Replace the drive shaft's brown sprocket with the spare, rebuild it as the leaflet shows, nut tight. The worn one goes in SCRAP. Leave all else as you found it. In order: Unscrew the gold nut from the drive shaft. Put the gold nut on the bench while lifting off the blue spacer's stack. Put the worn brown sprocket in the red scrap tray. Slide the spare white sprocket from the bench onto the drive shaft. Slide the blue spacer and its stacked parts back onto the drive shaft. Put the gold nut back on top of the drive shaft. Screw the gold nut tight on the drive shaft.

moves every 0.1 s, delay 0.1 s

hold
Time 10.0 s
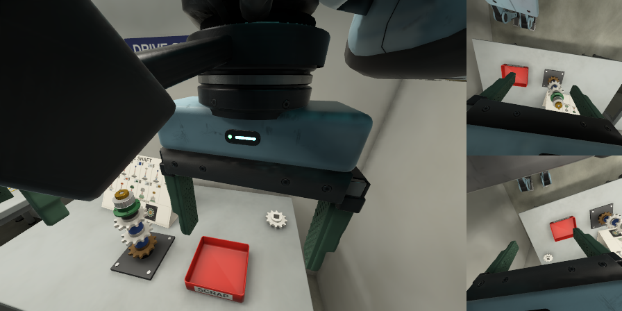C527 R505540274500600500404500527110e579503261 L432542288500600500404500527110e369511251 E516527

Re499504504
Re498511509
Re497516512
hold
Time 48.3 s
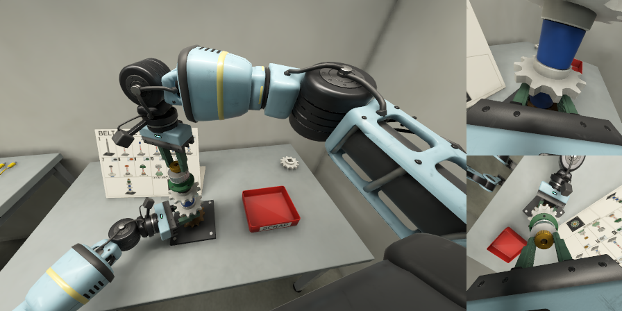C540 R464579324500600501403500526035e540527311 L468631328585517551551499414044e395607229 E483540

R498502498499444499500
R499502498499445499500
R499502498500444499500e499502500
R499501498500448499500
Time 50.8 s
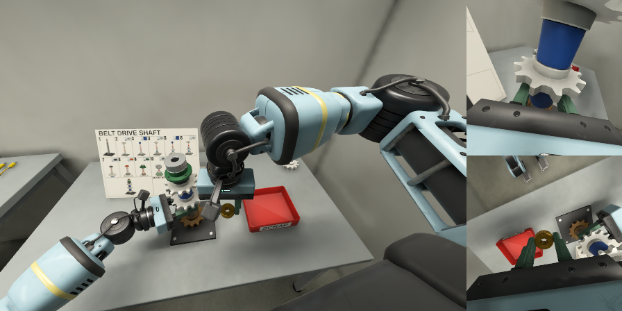C540 R500596299500600500400500506035e576533316 L468619328584518551552499414044e389600231 E483540

R510555493500531500500 L500459500
R505558497500530500500 L499458499501501499500
R502561499500530500500 L500460499
R501561500501529500500 L500459500
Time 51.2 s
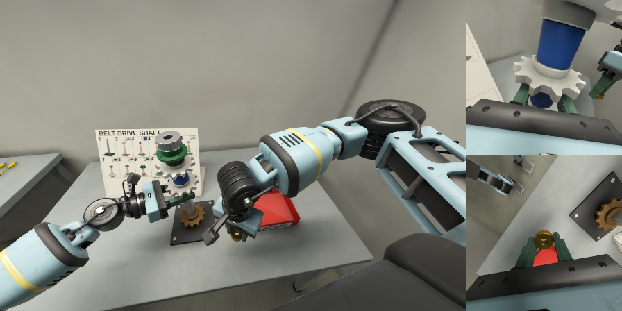C540 R505620296500600499414501552035e577545318 L468601328585517550551499414044e383590234 E483540

R501556500501527501500 L500458499
R500548500501523501500e496530498 L499459499
R500537501501516500500 L500461499
R500525501501509500500 L500464500e493474506
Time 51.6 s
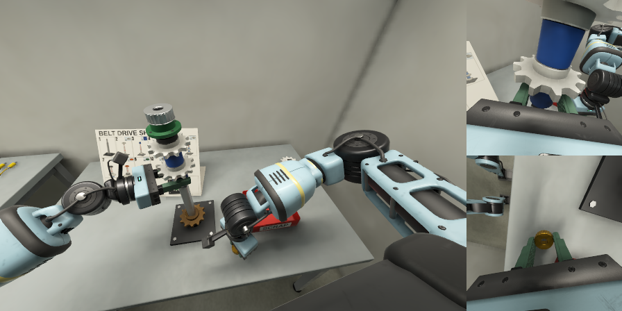C540 R505644295500600499442500581035e575561317 L468584328585517550551499414044e379579236 E483540

R500516500 L500469500
R501512499 L500475500
R501509500 L500484499
L499489500
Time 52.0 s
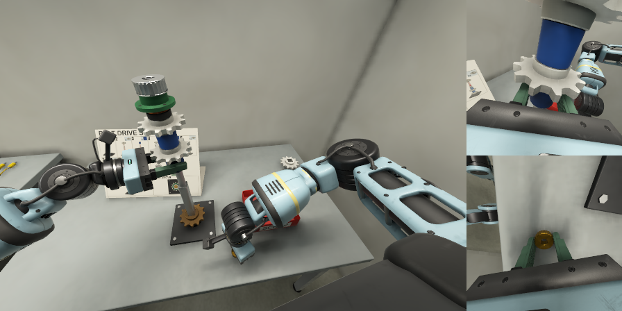C540 R505651296500600500449500586035e574566316 L468571328585517550551499414044e376570239 E483540

L499495501
hold
hold
hold
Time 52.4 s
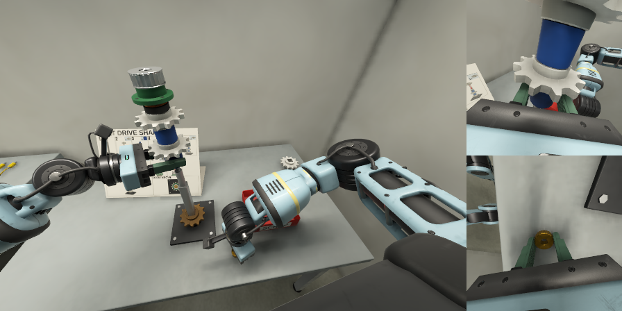C540 R505651296500600499449500586035e574566316 L468568328585517550551499414044e376568239 E483540

hold
hold
L500497501
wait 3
R501509500501500500540 L497499499
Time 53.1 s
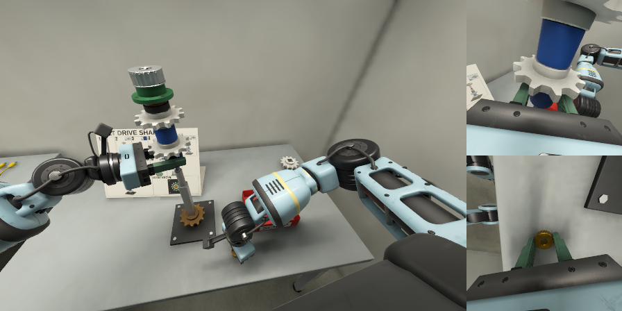C540 R505651296500600499449500586035e574566316 L468568328585517551551499414044e376568239 E483540

R501508500501500500540 L495499496
R502504496500500499540 L491498492
R505497492499500499540 L488497487
R502483495499500502538 L484497482
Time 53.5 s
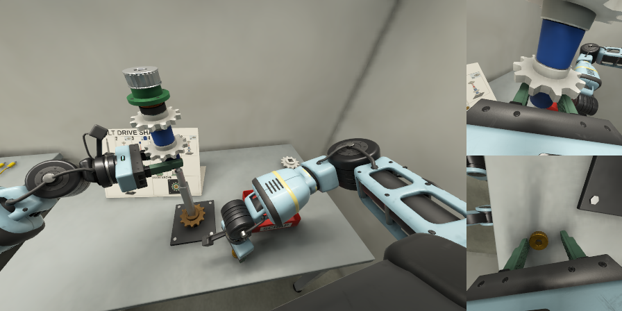C540 R505651297499600500449500586071e574565316 L466568326585517551551499414044e375568236 E483540

R494473505498500505500 L479498479
R485477514493501512500 L475499477500500500500
R476485523489502520500 L473500476
R470490531485503527500 L475499476
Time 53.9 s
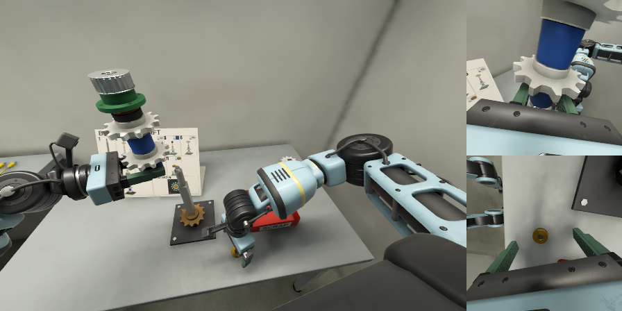C540 R502643298491599494450500587109e580562316 L457568318584517551552500414044e370569225 E483540

R466492535483503531500 L478499478499500500500
R463492539483504533500 L482499482
R463491540484505534500 L485500487500500500500
R468491536486504531500 L490500491
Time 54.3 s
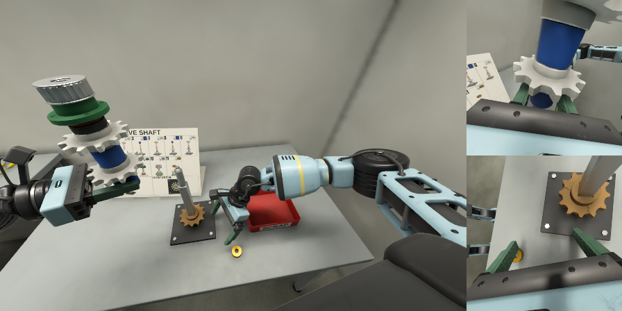C540 R487638313450582473454501589109e588572312 L447568308584517551552499415044e366568212 E483540

R474492530489503527500 L495499494
R481494521492503519500 L498499497
R489497513495502512500
R494498506498501506500
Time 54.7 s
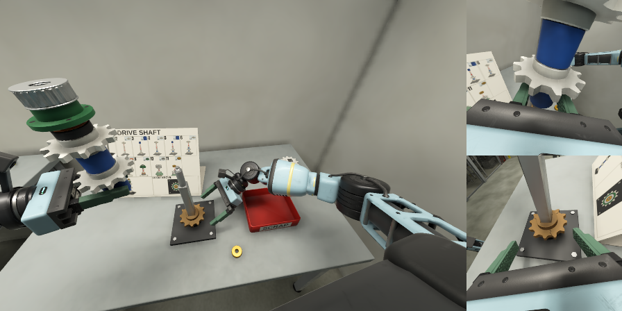C540 R476635327422552464459501591109e583587307 L444568305584517551552500414044e365568208 E483540

L500498500
hold
hold
hold
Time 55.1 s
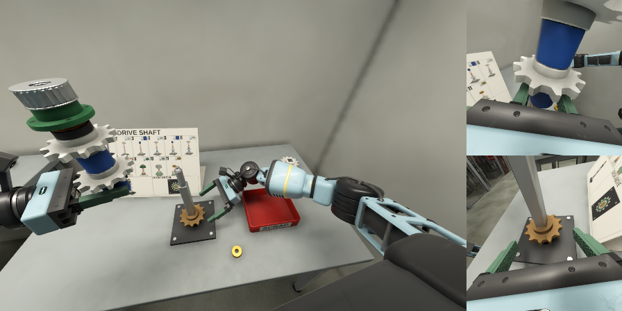C540 R475634328419547464460500592109e581589306 L444568305584517551552500414044e365568208 E483540

hold
hold
L501499499
hold
hold
L500498499
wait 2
R495501497
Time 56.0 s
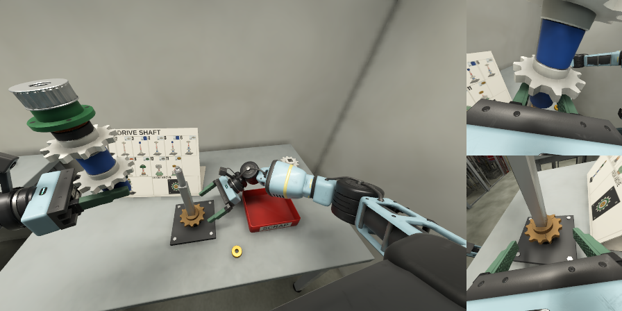C540 R475634328419547464460500592109e581589306 L444568305584517551552500414044e365568208 E483540

R489502495
R482505492499500500500
R477507490
R477510489499501500500
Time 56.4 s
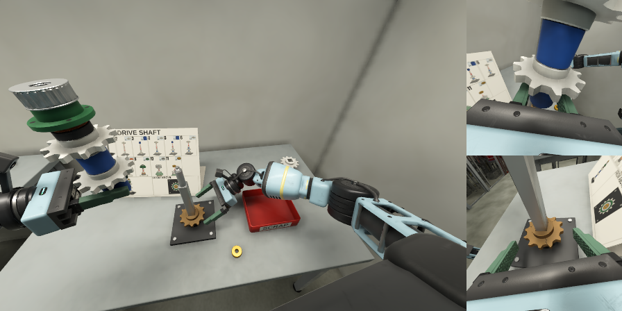C540 R470636326419547464460501591109e578590306 L444568305584517551552500414044e365568208 E483540

R480511490
R485509493500500500500
R490505496
R496502498
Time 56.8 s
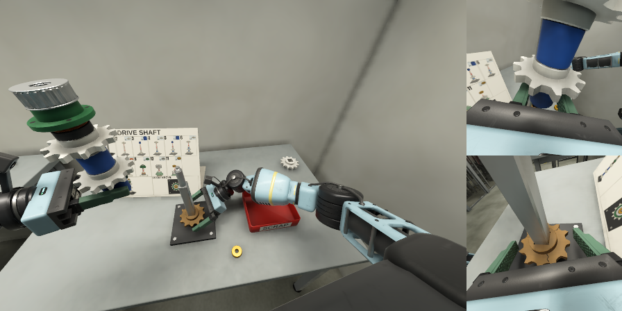C540 R461640322419546464460502592109e570593305 L444568305584517551552500414044e365568208 E483540

hold
hold
hold
R500500500500500500460
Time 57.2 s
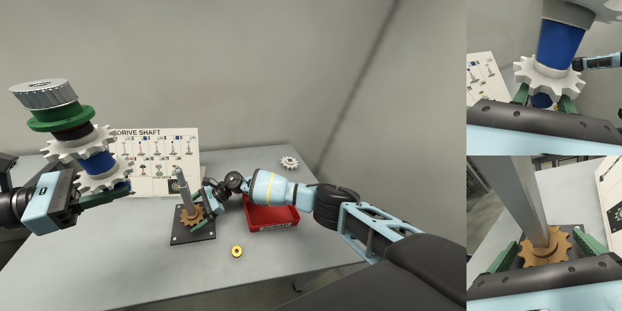C540 R460640322419546464460502592109e569593305 L444568305584517551552500414044e365568208 E483540

R500500500500500500460
R500500500500500500460
R500499500500500500490
R500499500500500500490
R500495500500500500490
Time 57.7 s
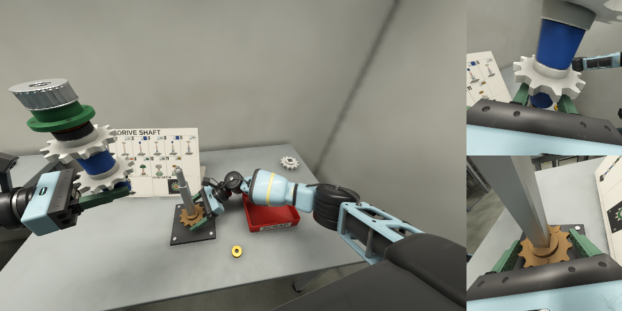C540 R460640322419546464460502592095e569593305 L444568305584517551552500414044e365568208 E483540

R500490500
R500481500e506488507
R500473500
R500465500
